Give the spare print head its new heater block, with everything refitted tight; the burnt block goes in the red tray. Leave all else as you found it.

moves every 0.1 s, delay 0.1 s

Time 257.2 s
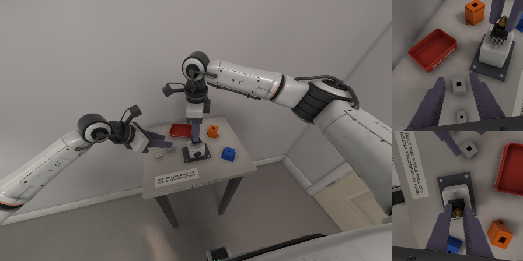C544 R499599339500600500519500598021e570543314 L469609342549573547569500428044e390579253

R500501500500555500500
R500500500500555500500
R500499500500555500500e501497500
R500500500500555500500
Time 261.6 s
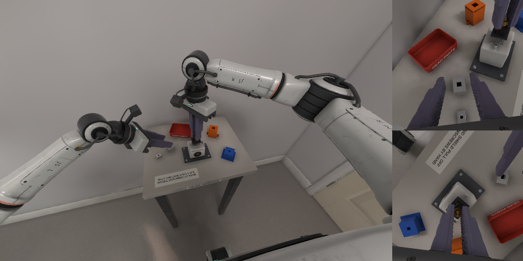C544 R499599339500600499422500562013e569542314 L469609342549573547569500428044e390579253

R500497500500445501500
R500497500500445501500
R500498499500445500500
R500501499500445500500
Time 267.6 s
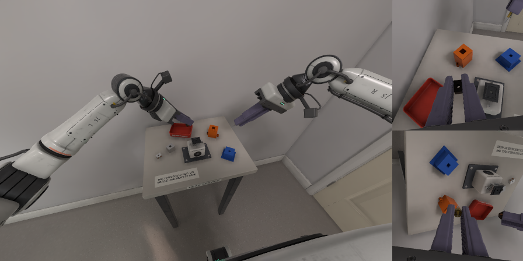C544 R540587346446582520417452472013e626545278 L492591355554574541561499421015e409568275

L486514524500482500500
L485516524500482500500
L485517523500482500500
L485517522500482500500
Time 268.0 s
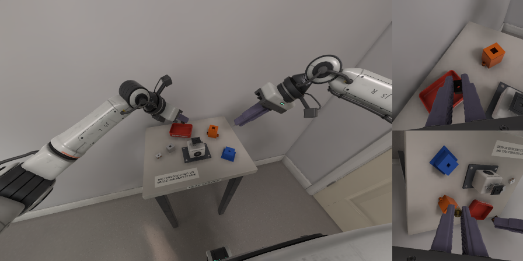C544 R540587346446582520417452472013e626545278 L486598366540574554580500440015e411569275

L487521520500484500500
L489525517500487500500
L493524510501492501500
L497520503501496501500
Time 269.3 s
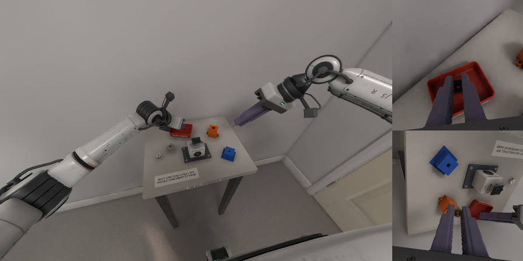C544 R540587346446582520417452472013e626545278 L481616374526574561592500461015e416575275

L500513500
L500510500500500500515
L501505500
hold
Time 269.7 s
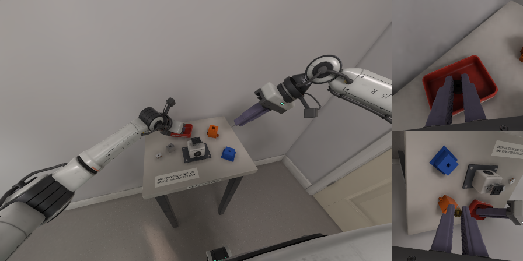C544 R540587346446582520417452472013e626545278 L481621374526574561592500461015e417578274

hold
hold
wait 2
L498489497
L496479492500500500506
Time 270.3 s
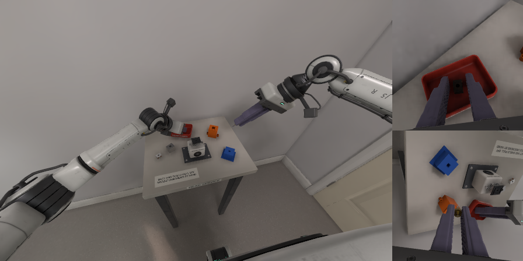C544 R540587346446582520417452472013e626545278 L481621374526574561592500461030e417578273

L491474483500503500500
L485477473500507500500
L478487463500512500500
L475499456499515500500
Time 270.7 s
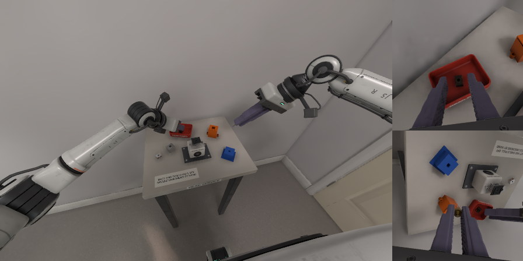C544 R540587346446582520417452472013e626545278 L477611367529574561590500456036e409576271

L473503454499517500500
L473504454499517501500
L474503455499516501500
L477504458499515500500
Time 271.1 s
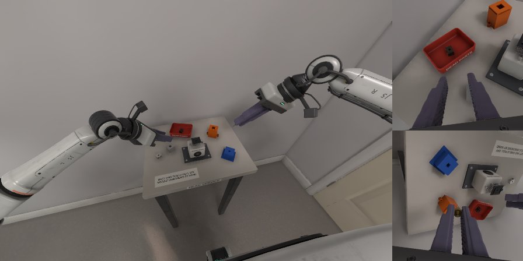C544 R540587346446582520417452472013e626545278 L466611348542575552578501437036e390575256

L482503468499512500500
L488502479499508500500
L494502489499504500500
hold
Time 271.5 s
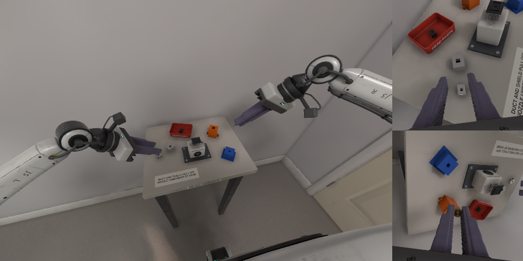C544 R540587346446582520417452472013e626545278 L458612333550575544566500425036e380573244

hold
hold
L502508502
L503515503
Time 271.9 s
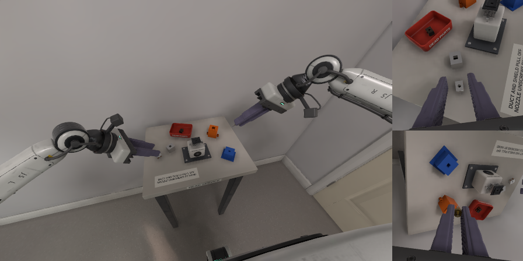C544 R540587346446582520417452472013e626545278 L458612333550575543565500424036e380573244

L504518503
L504517503
L503514502
L502511502500500500475
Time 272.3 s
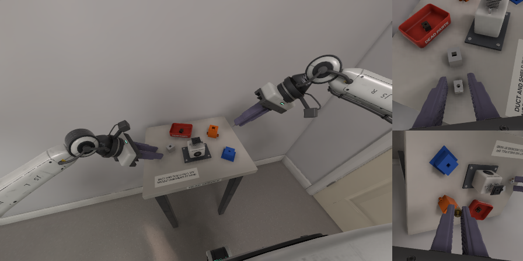C544 R540587346446582520417452472013e626545278 L459620334550575542565500424036e382576244

L501506501
L501502500500499500500
L500500500
hold
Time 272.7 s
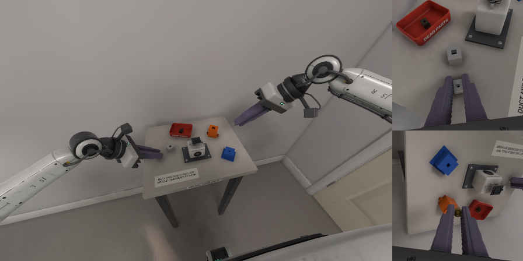C544 R540587346446582520417452472013e626545278 L460622334550575543565500424015e383577244

hold
hold
L500500500500500500495
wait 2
L500490500
L501478500500501500500
L506465501500502500500
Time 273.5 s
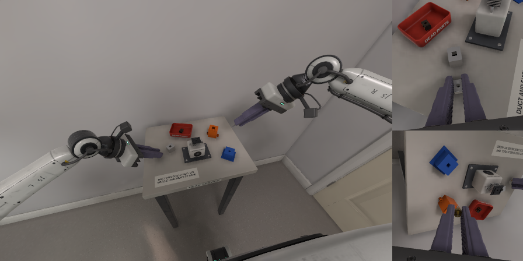C544 R540587346446582520417452472013e626545278 L460619334550575543565500424015e383577244

L513458502500504500500
L525459503500508500500
L535464504500512500500
L541468505500513500500
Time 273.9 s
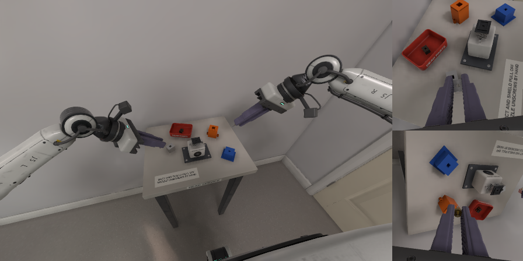C544 R540587346446582520417452472013e626545278 L468602335554575538558500419015e384571252

L544472505500514500500
L548480505500515500500
L549489505500516500500
L545501505501515500500
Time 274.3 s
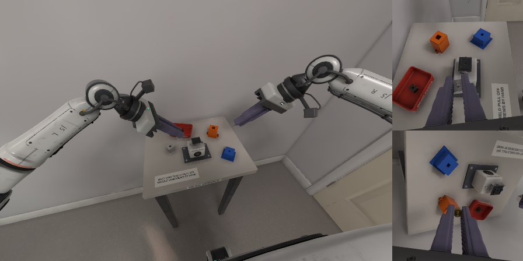C544 R540587346446582520417452472013e626545278 L488592338561576525539500408015e396566267

L538510504501512499500
L523515502500507499500
L509515501
L502510501501500500500
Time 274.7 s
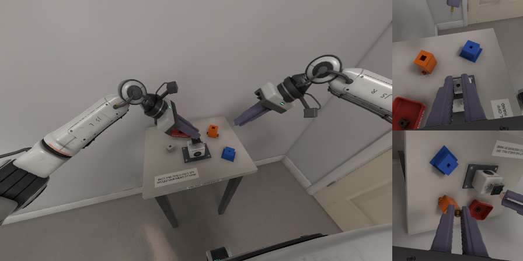C544 R540587346446582520417452472013e626545278 L501596339564575515524499403015e409566276

hold
hold
hold
L499503500499500500500
L499506500
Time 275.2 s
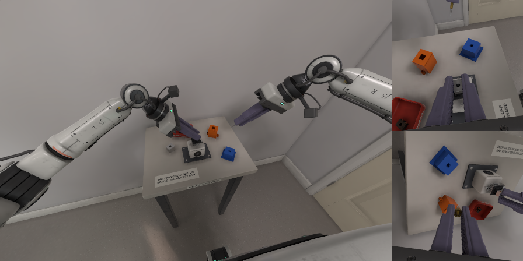C544 R540587346446582520417452472013e626545278 L501598339564575516524500403015e409568275

L500506499
L500505500
hold
hold
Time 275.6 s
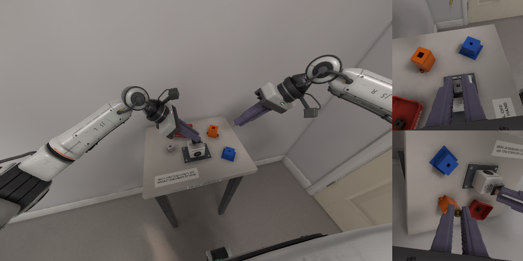C544 R540587346446582520417452472013e626545278 L501600339564575516524500403015e409569275

hold
L500501500500500500515
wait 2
L500501500
hold
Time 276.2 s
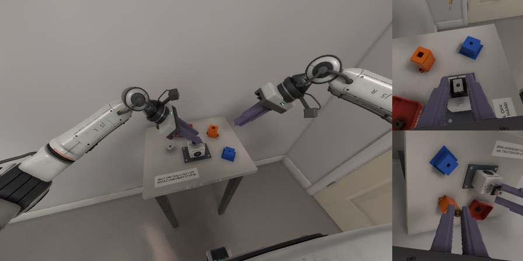C544 R540587346446582520417452472013e626545278 L501600339564575516524500403030e409569275

hold
R497500499500499499500 L498495500
R492500498500496496500 L495486499
R485500497500492493500 L488484500500497500516
R480500496500489491500e481499526 L477492501500492500500
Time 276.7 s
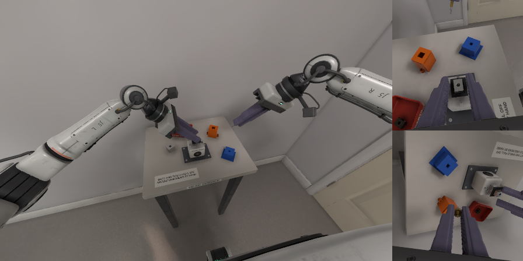C544 R538587346447583519417454470013e624546280 L500598339564575516524500403030e408568275

R476501495501487490500e478497528 L469504503500487500500
R474500495501486489500 L467515504500484499500
R474500495501485489500 L467521504500483499500
R475500496501485489500 L467522504500483500500
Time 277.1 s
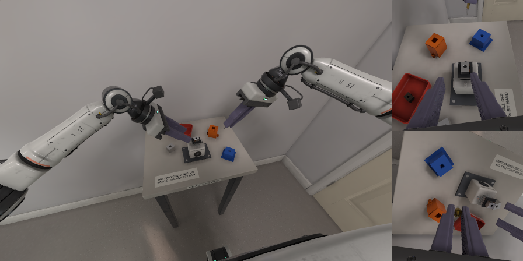C544 R528587344458590510418467454013e614545292 L489598340561575527541500409046e399569268

R475500495500486489500 L468522504500484500500
R475500496500486489500 L469521504501485499500
R475499496501486489500 L474518503501487499500
R476499496501486489500 L482512502500491500500
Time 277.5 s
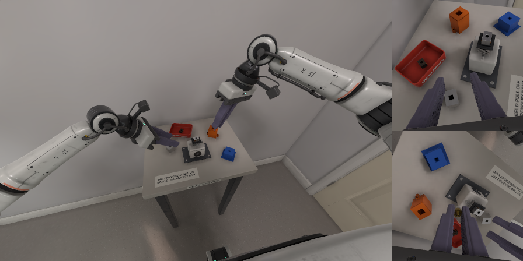C544 R517587342472596503426480436013e599543304 L474608342553574541562500421046e391574258

R476499496501486489500 L490506502500495500500
R475500496501485489500 L496503501500498500500
R476501496501486490500
R478503497501487491500
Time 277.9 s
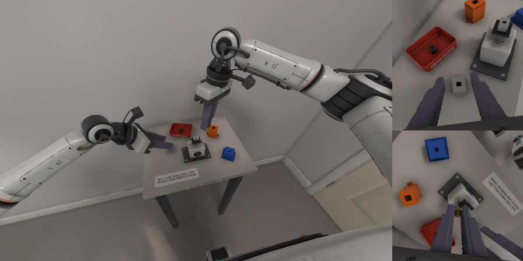C544 R506587340488599500439493421013e581539312 L469611342549574546569500428046e388575254

R483508498501490493500
R491514499500495496500
R497514500
hold
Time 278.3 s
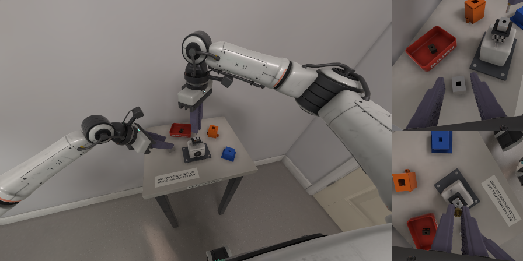C544 R499590339500600499451499413013e569538314 L469612342549574546569500427046e389575254

hold
hold
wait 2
R500502500
R501505500500499499500
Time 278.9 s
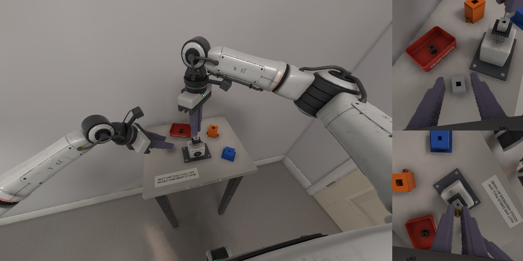C544 R499592339499600499451499413013e569539314 L469611342549574546569500427046e389575254

R501506499
R500505499
R500505500
R500505501
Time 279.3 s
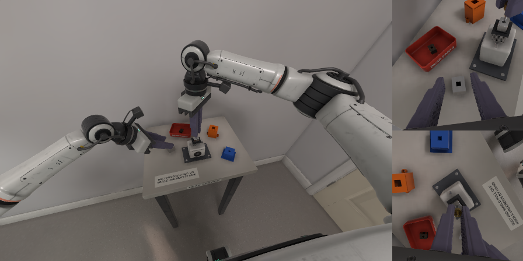C544 R499594339500600499452499412013e569540314 L469611342549574546569500427046e389575254

R500505500
R500505500
R500505500
R500505500
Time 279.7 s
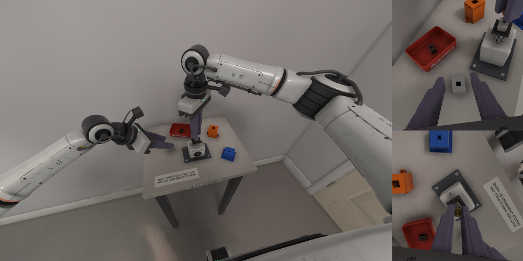C544 R499596339500600499452499412013e569541314 L469611342549574546569500427046e389575254

R500505500
R500505500
R500506500
R500506500
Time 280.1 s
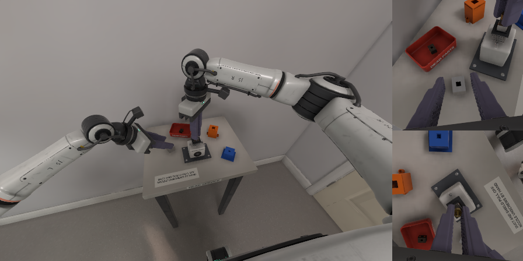C544 R499598339500600499452499412013e569542314 L469611342549574546569500427046e389575254

R500506500
R500500500
hold
hold
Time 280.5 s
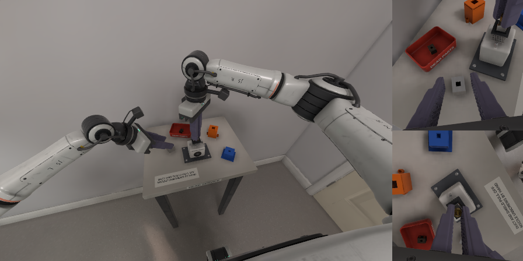C544 R499599339500600499452499412013e569542314 L469611342549574546569500427046e389575255

hold
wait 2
R500502499
R500503499500504500500
R500503499500523500500
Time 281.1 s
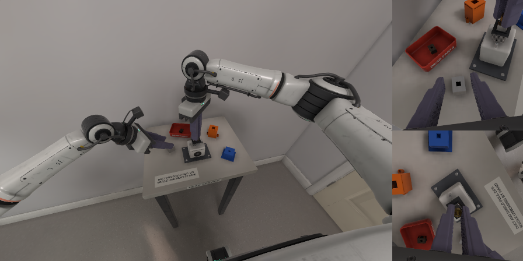C544 R499599339500600500452500412013e569542314 L469611342549574546569500427046e389575254

R500503499500544500500
R500503499500553500500
R500503499499555500500
R500503499499556500500
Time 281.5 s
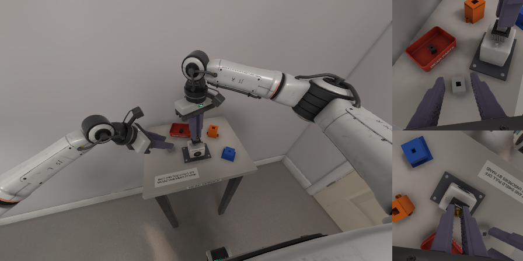C544 R499599339500600500414500449013e570542314 L469611342549574546569500427046e388575254

R500503499499556500500
R500503499499556500500
R500503499499556500500
R499503499499556500500
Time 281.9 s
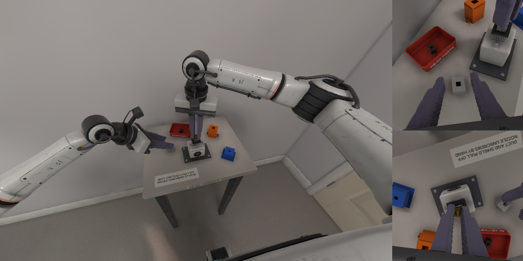C544 R499599339500600500405500530013e570543314 L469611342549574546569500427046e388575254

R499503499499556500500
R499503499499556500500
R499503499499555500500
R499503499499555500500
